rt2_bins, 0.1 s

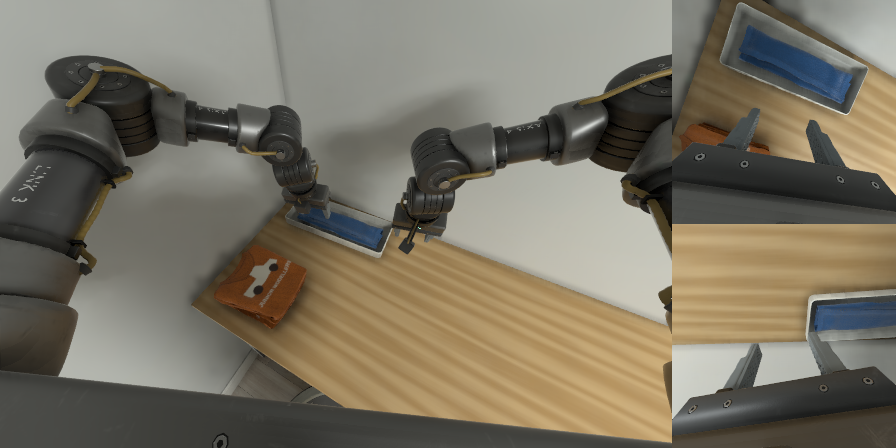R 530 -161 201, 29 -11 -95, 21 98 -5, 66. L 590 107 202, 29 -11 -95, -20 -98 5, 66. Base. Head 5 50. Camera 127 7 707, 64 5 -77, 9 -100 0

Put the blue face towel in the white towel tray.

1 128 128 128 128 128 128 103 128 128 128 128 128 128 103 128 128 128 128 128
